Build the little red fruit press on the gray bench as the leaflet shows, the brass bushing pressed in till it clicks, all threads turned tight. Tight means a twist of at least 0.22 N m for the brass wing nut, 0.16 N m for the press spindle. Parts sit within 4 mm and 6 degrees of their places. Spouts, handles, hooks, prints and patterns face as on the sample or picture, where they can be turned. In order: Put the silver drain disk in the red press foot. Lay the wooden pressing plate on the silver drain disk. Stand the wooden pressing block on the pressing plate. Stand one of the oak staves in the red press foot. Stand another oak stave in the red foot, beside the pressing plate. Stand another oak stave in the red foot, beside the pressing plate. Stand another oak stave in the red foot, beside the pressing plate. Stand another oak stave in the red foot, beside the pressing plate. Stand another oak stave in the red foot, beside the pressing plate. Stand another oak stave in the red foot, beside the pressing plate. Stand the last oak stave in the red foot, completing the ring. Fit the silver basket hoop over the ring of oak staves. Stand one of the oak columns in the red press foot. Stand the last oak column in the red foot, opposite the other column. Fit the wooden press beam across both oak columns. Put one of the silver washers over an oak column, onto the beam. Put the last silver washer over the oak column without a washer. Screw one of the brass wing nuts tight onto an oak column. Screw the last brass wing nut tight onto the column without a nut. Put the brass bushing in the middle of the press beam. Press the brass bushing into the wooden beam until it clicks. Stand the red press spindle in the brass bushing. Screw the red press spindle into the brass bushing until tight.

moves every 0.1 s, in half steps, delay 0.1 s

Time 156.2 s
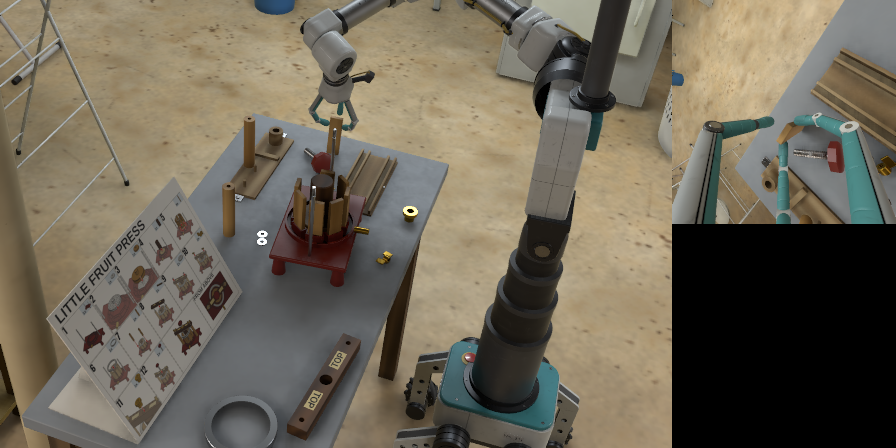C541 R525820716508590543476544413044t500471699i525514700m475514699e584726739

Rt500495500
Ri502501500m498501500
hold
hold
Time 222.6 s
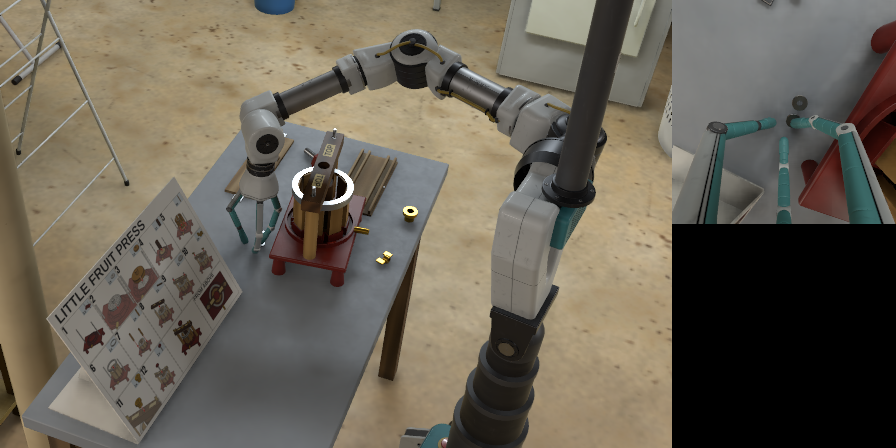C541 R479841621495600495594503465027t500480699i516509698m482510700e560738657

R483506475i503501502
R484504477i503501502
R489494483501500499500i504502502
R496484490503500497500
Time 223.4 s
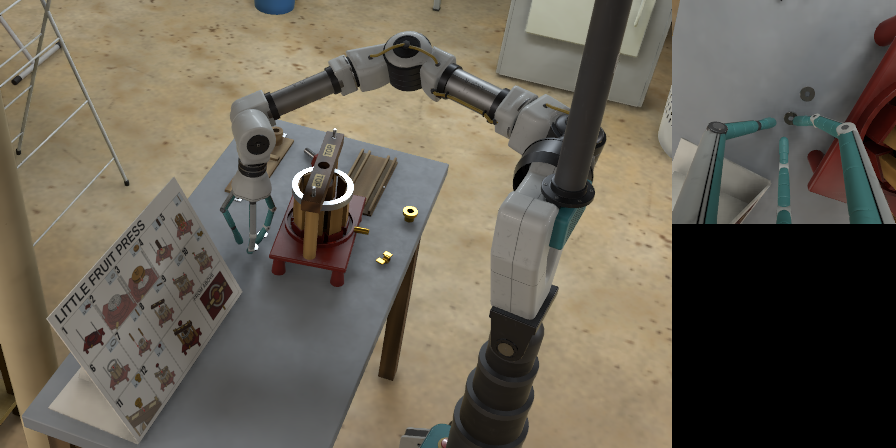C541 R478837619498600498594501465029t500480699i520511701m482510700e557736654

hold
hold
hold
hold
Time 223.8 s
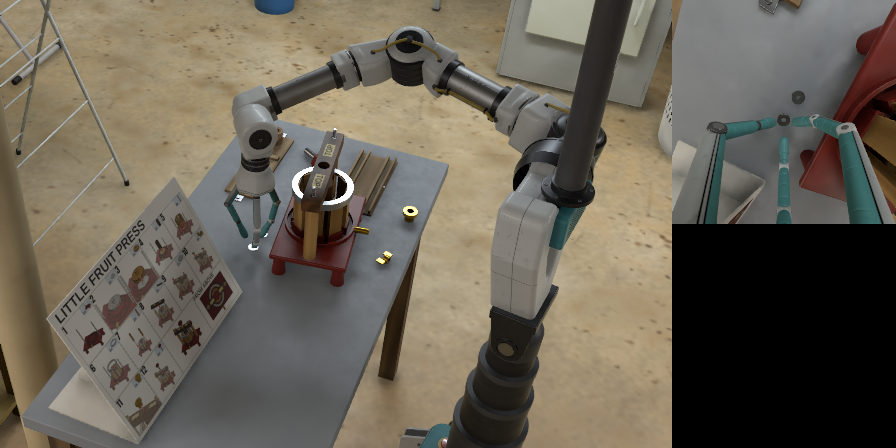C541 R479835620500600500594500465028t500480699i518510700m482510700e558735654

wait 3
R500512500
R499526501t500502500i497499500m503499500
R500538503t500504500i495498500m505497500
R500538500i495498500
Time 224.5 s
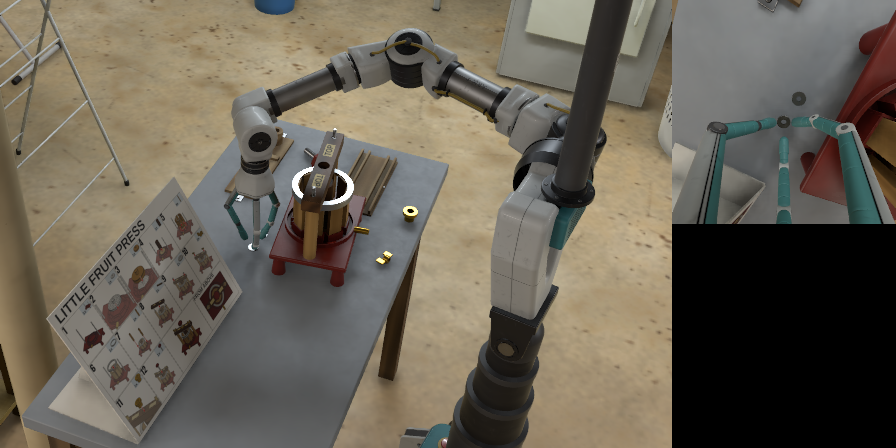C541 R479838621500600500594500465023t500482699i516509700m485509700e557737654

R501526499t500504500i496497500m505497500
Rt500504500i496497500m505497500
Rt500504500i500499500m501500500
R501504499t500502499i495497498m505497498
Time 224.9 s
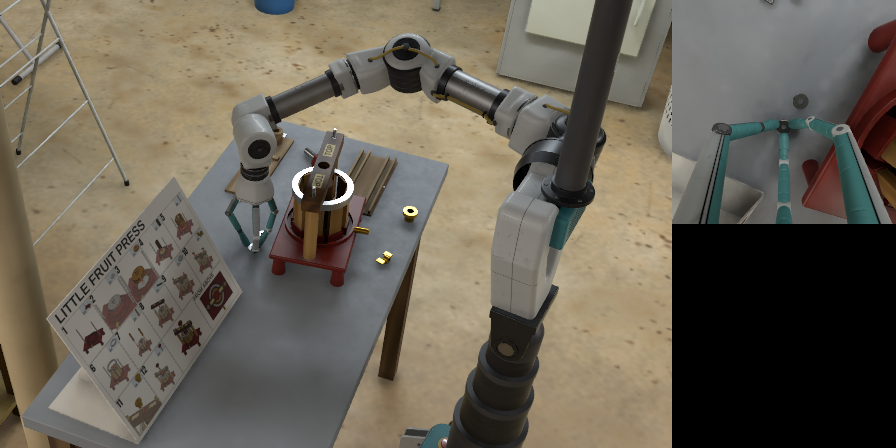C541 R479841621500600500594500465015t500486699i513507700m488507700e557739654

Rt500505498i491495496m509495496
Rt500506498i490494496m510494496
hold
hold
R501490499t500504499
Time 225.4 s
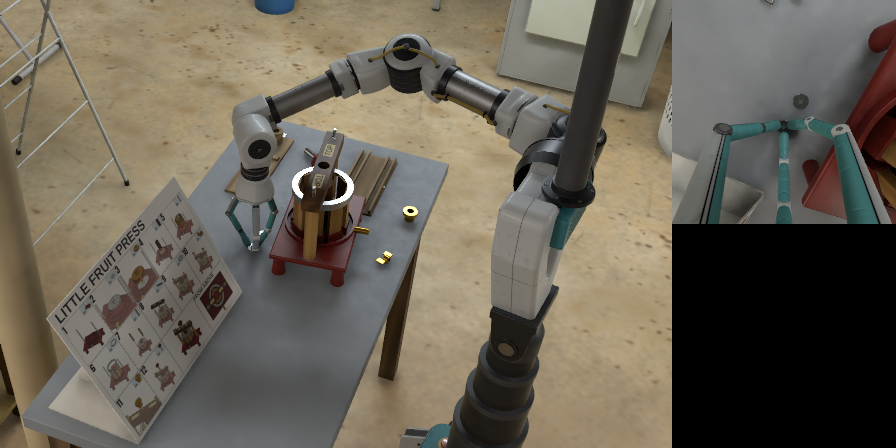C541 R479841621500600499594500465011t500488698i511506698m490506699e557739654

R501472499
R503442500
R507410502e515448511
R514380506500498500500
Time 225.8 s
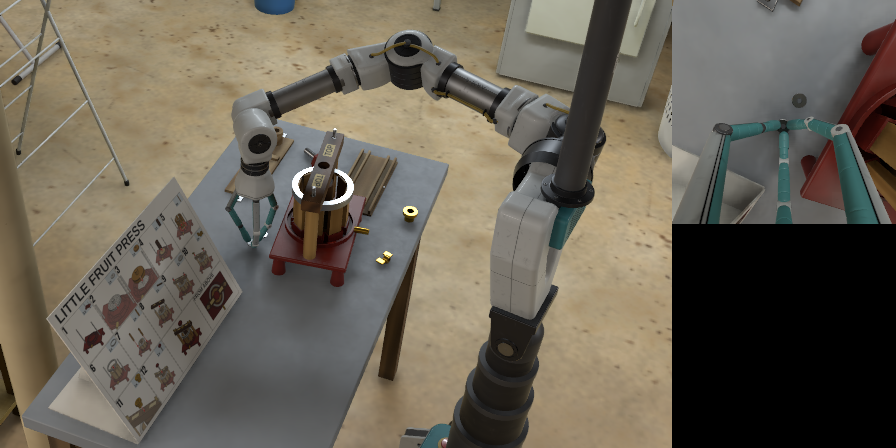C541 R479834621500600500594500465011t500487699i510505698m491505698e558734655

R522362512500496500500
R534350523
R545348532501496499500
R558350542501496499500
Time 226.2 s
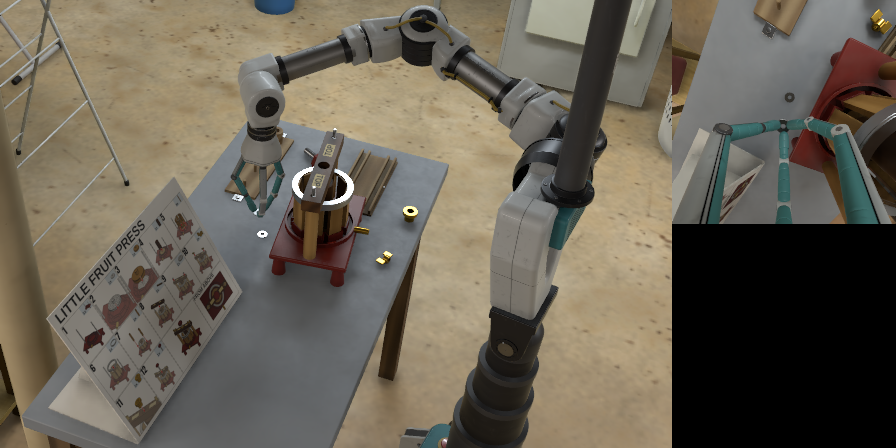C541 R485808626499600500594501467011t500487699i510505698m491505698e565721660

R569358548500494497500
R580368557e589436546
R588376563499494499500
R598388571
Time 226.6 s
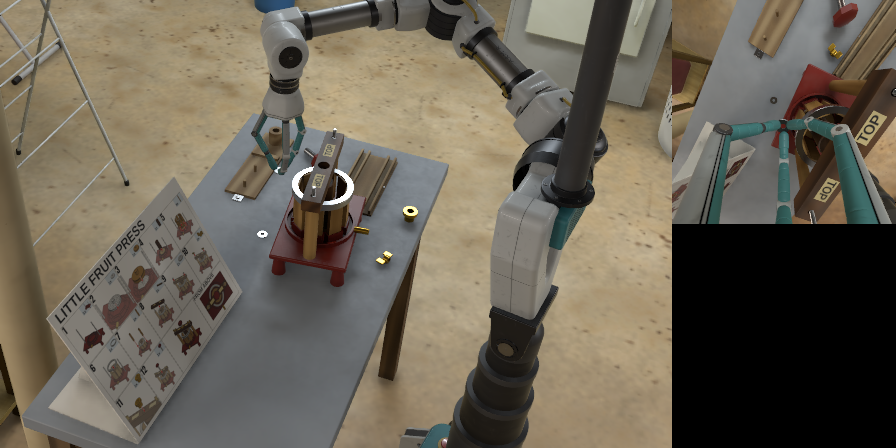C541 R496789634499600500595500470011t500487699i510505698m491505698e580710667

R604402575501496499500
R604424575501496499500
R596446569
R580472554
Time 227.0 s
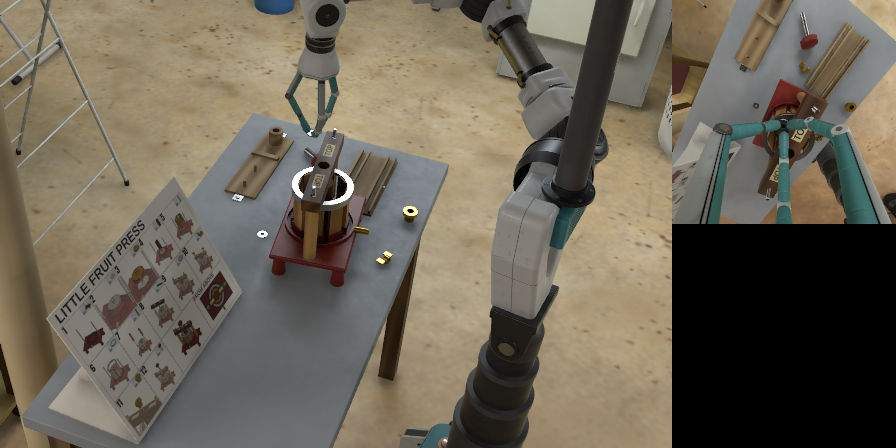C541 R513775647499600500596501472011t500487699i510505698m491505698e598706675

R559494541
R534512523
R517520509
R506518500
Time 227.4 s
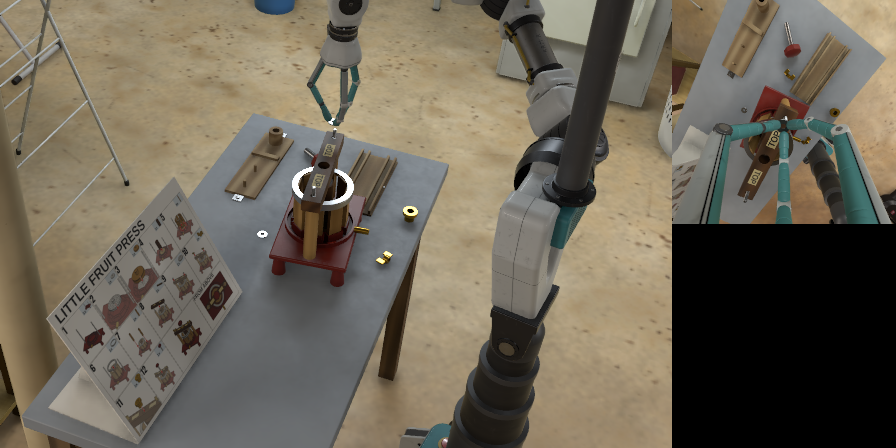C541 R521776653499600500596500472011t500487699i510505698m491505698e606707679

R503510497
Re504502502
hold
R500498497
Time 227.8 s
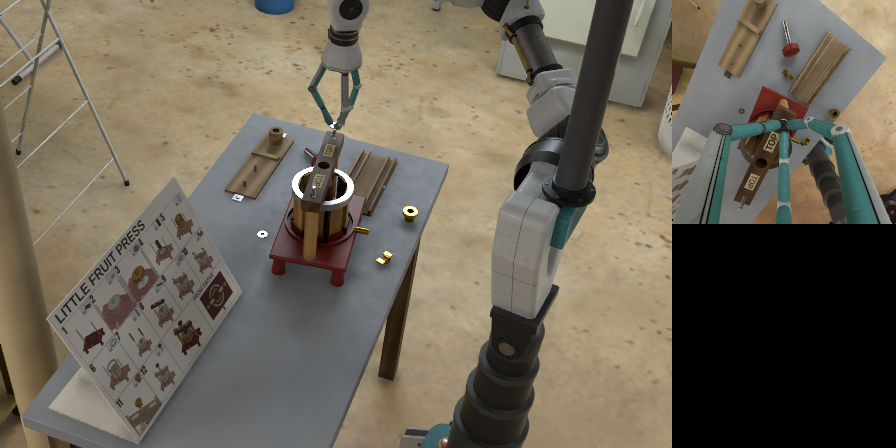C541 R521777653500600500596500472011t500487699i510505698m491505698e606708679

hold
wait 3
R502502496
R502506493
R502510493
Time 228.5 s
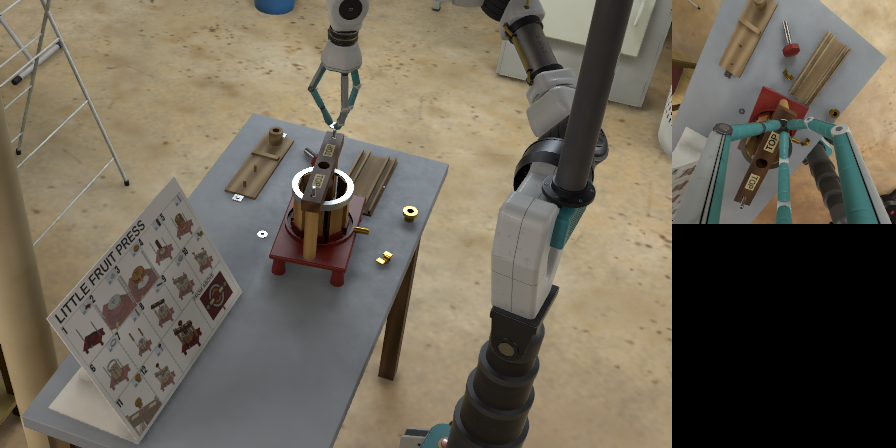C541 R521777653500600500596500472011t500487699i510505698m491505698e606708679

R502510496
R502512496
R500512497
R500514497
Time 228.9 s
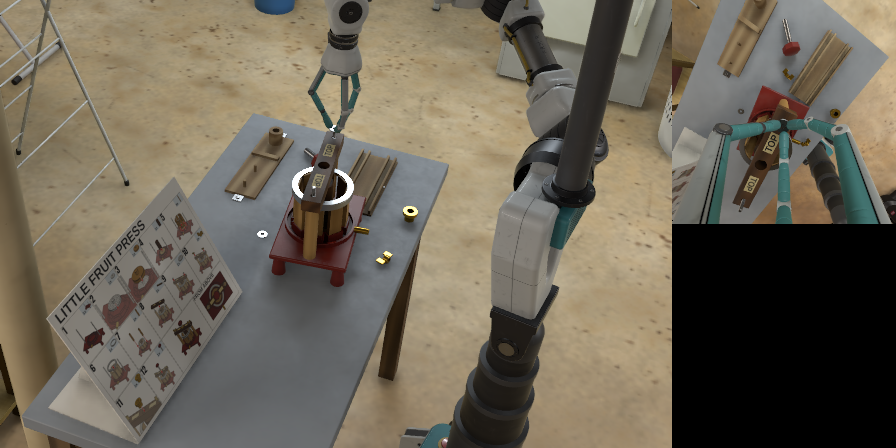C541 R521780652500600500596500472011t500487699i510506698m491505698e606709679

R500512497
R502512496
R502512496
R500512497i492496498
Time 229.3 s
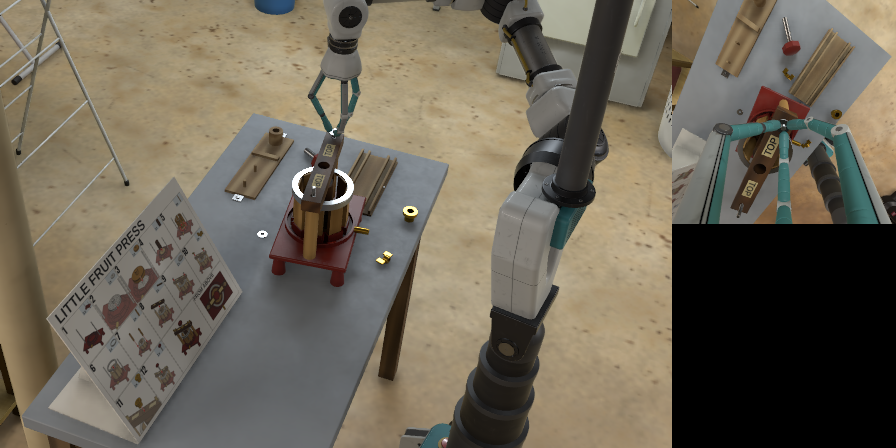C541 R521782652500600500596500472011t500487699i510506698m491505698e606710680

R500510497t500503499i494497498m506497498
R500508497t500499500i500500499m499500500
Rt500494501i506504501m493504501
Rt500492501i507505501m492505501
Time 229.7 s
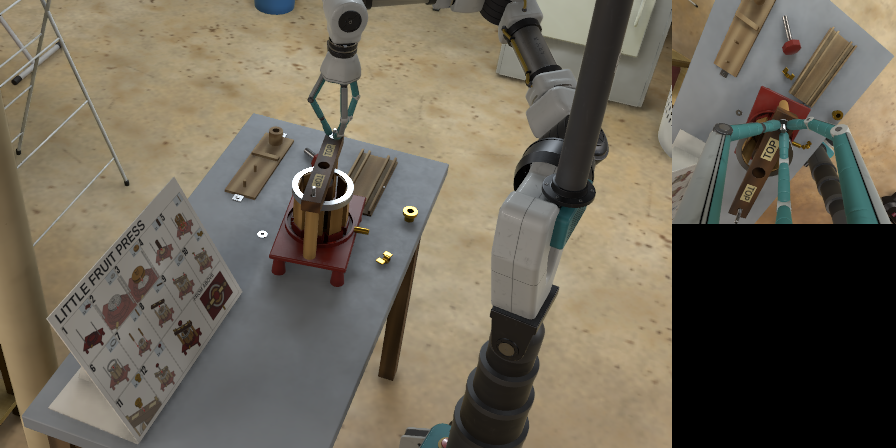C541 R521784652500600500596500472011t500487699i511506698m491505698e606711680

Rt500492501i507504501m492505501
Rt500497500i503502500
Rm499501500
Rt500501500
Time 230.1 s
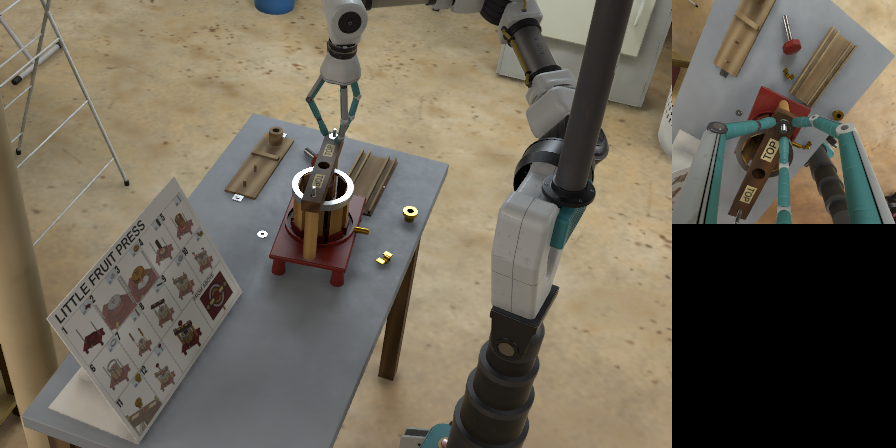C541 R521784652500600500596500472028t500480699i518510699m482511700e606711680

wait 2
R502492496
R502480496
R500466497
R497456494500498500500e499482493
R488456490
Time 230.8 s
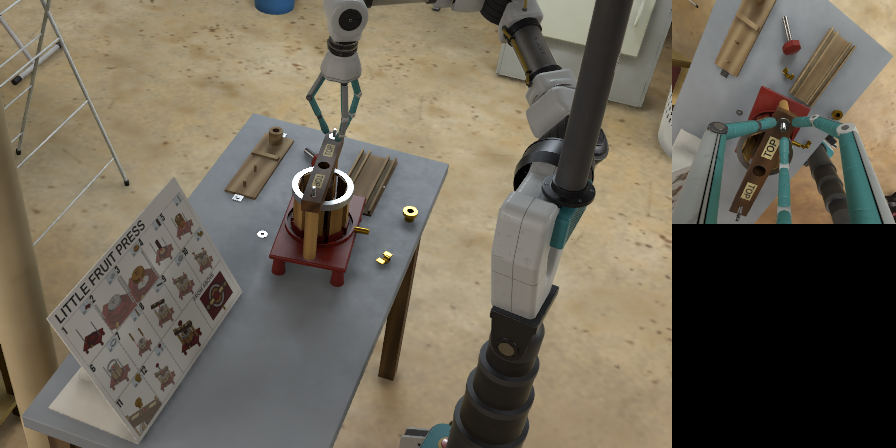C541 R521781652500600500596500472028t500480699i518510699m482511700e606709679

R470466479
R445480467500498500500
R420506451
R401532442500496500500
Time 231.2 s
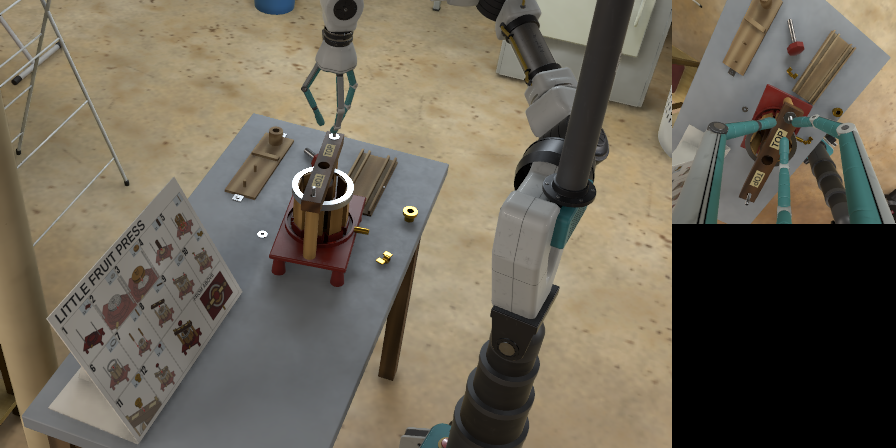C541 R515776649500600500596500473028t500480699i518510699m482511700e598706675

R395560436500496500500
R396582438501494501500e394534453
R408604444501494501500e408546459
R420618451500494503500e417554463
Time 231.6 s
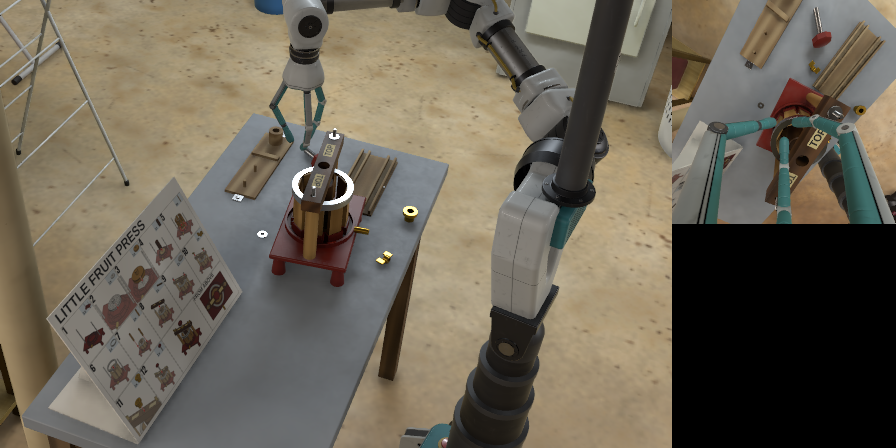C541 R498787640501600500597499476028t500480699i518510699m482511700e580711668

R434632460500494503500e429566470
R446638468500494503500
R460642474500494503500
R471640480501494501500
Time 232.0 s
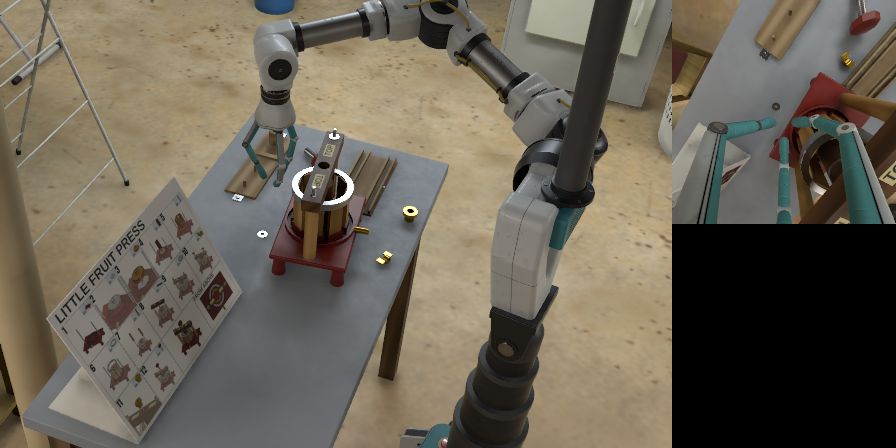C541 R487809634501600500598499479028t500480699i518510699m482511700e568722663

R484626485
R492606491
R497578494500498503500
R500552497
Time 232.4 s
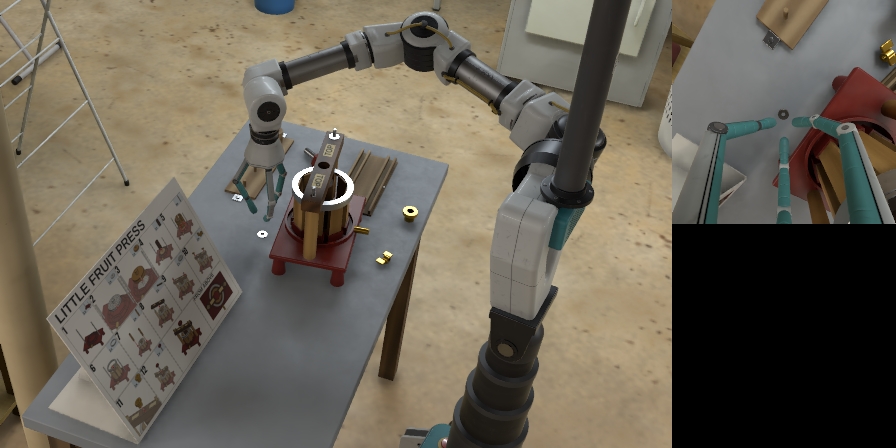C541 R483829632501600500598499481028t500480699i518510699m482511700e564732661

R500528497
R500512497500500500500
hold
hold
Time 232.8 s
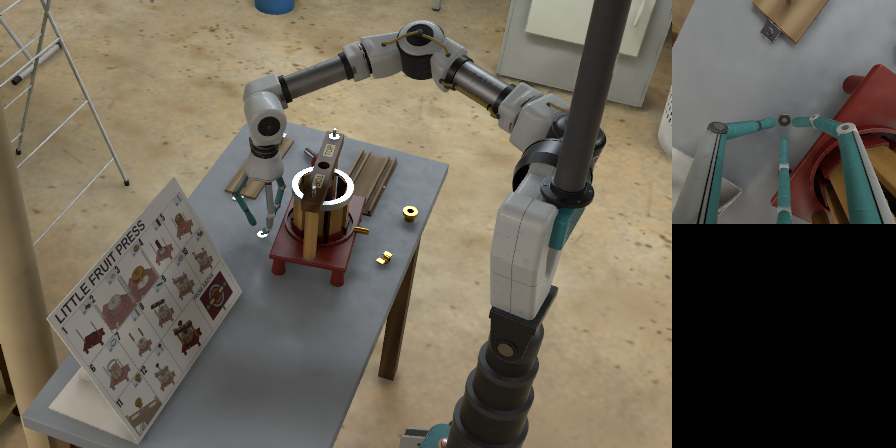C541 R483835632500600500598500482028t500480699i518510699m482511700e564735661

hold
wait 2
R501512499
R503526500t500503500i498499500m502498500
R503538500t500505500i496498500m504497500
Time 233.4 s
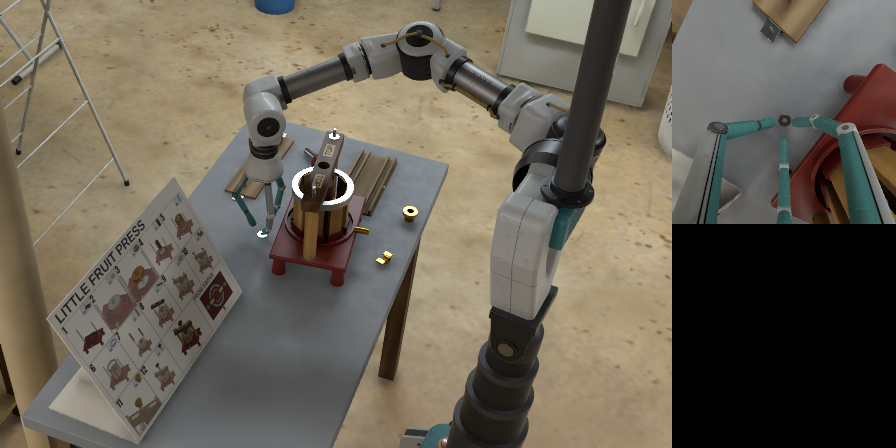C541 R483836632500600500598500482028t500480699i518510699m482511700e563736661

R501536501t500505500m504497500
R503526500t500505500i496498500m504498500
Rt500505500i496498500m504498500
Rt500505500i496497500m504498500
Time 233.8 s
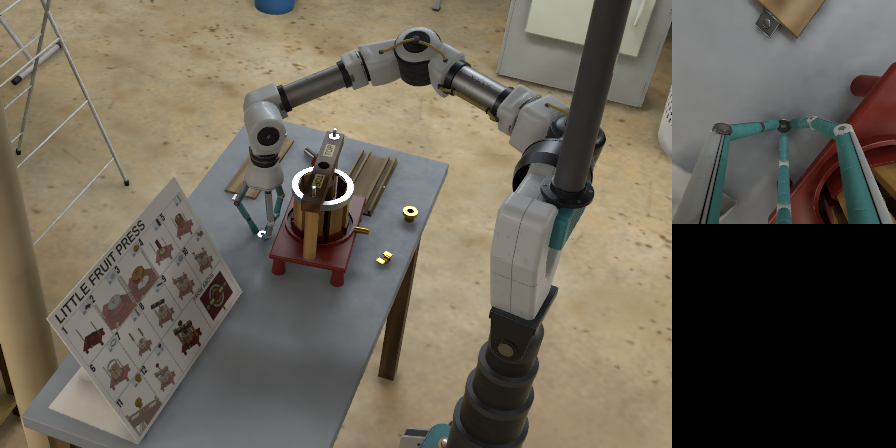C541 R483842632500600499598500482017t500486699i514508699m487508699e563739661

R501504499t500505500i501500500m501500500
Rt500505500
Rt500502500i497497499m503498499
Rt500505498i491494497m509494497
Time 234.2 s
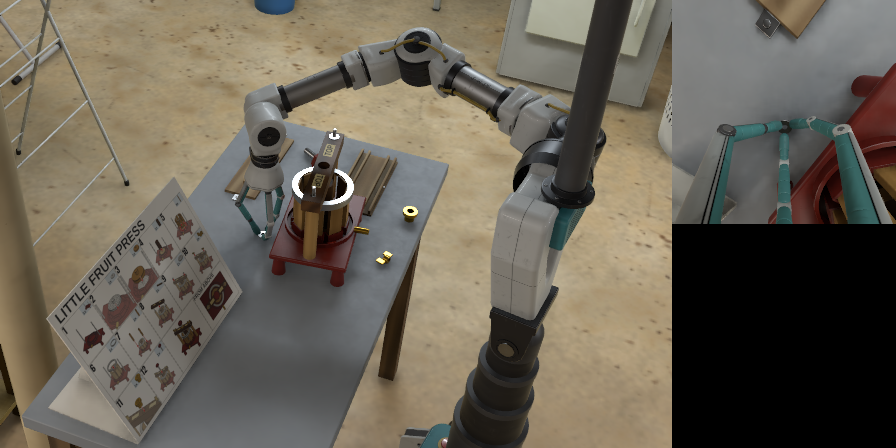C541 R483841632499600500598500482014t500491700i514509700m488508700e563739661

Rt500505497i489493496m510493496
Ri491495497
Rt500506498
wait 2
R501488499
R501470499
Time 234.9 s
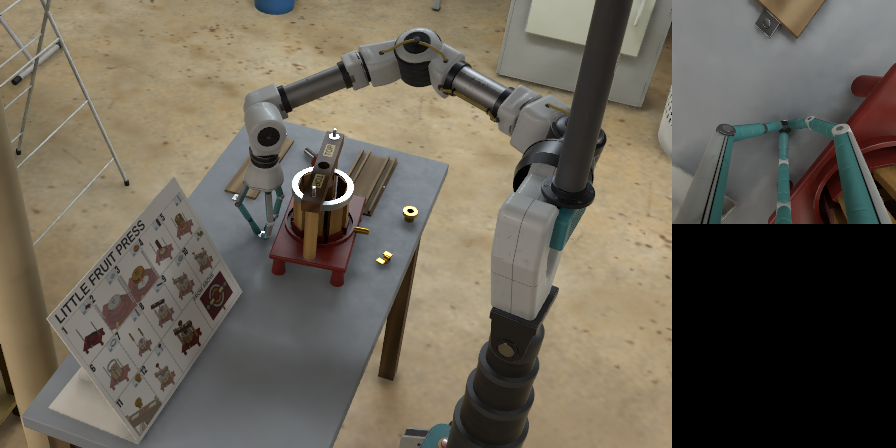C541 R483841632500600500598500482011t500490699i512506699m489506699e563739661

R503436497
R506402492500498500500
R512372486500496500500e515430505
R518350478
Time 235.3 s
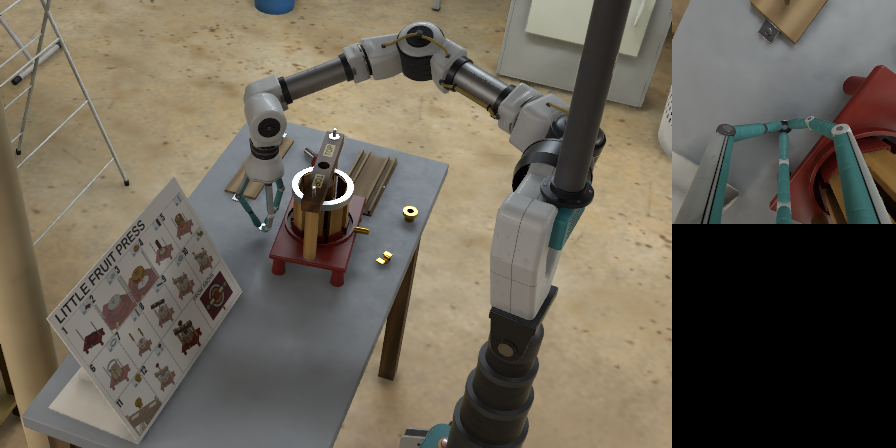C541 R484831632500600500598500482011t500490699i512506699m489506699e565731662

R525338469500496500500
R537334458500494500500
R546340447
R555346436501494499500
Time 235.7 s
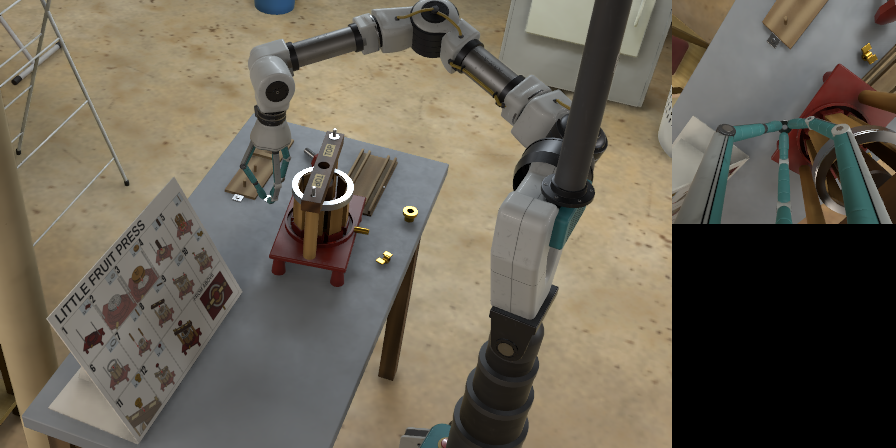C541 R488805627499600500599501485011t500490699i512506699m489506699e570716663

R564356425501494499500e533420491
R573368414e533424489
R577392410500496497500e530434489
R577416410499496499500
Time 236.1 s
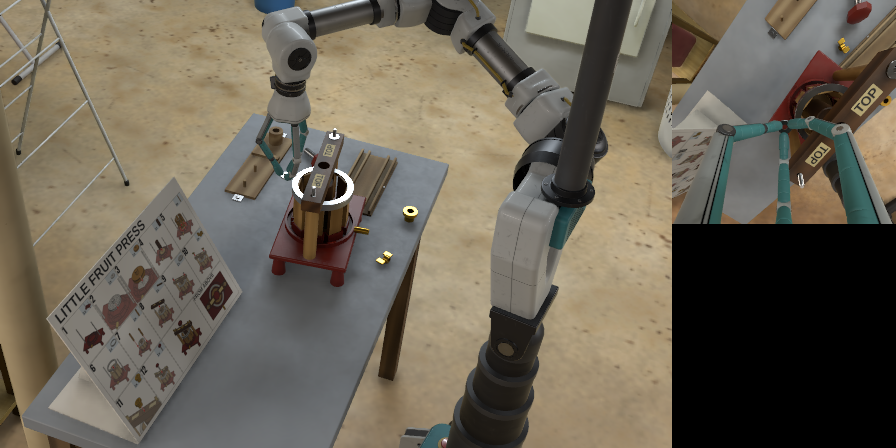C541 R499782615499600500599501488011t500490699i512506699m489506699e576703661

R565450423
R551480440
R531508463
R516522479
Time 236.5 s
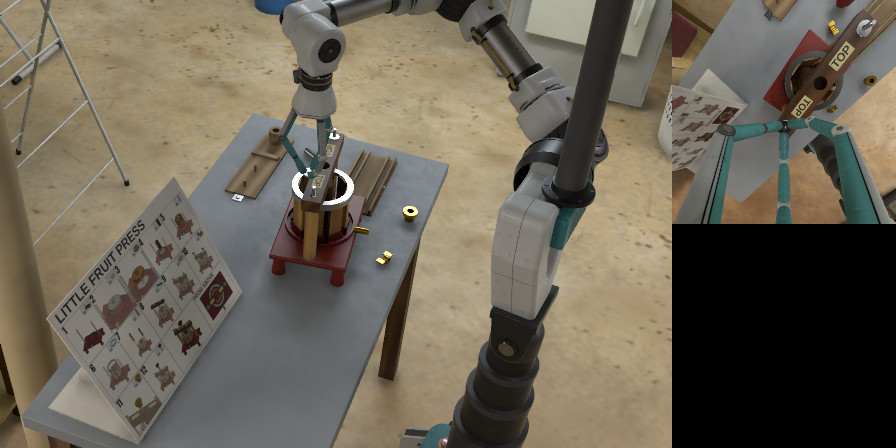C541 R509774603499600500599501490011t500490699i512506699m489506699e578699660

R506520492
hold
R500504497
hold
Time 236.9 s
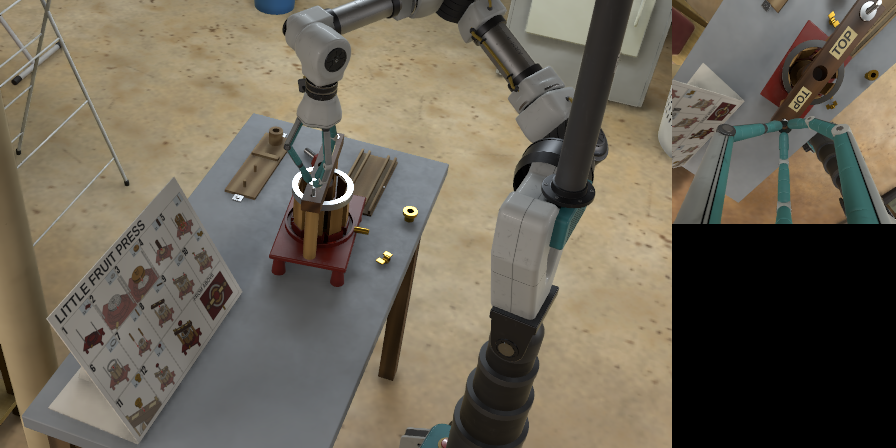C541 R510777602499600500599500490011t500490699i512506699m489506699e578700660

hold
hold
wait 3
R502502496
R502508493
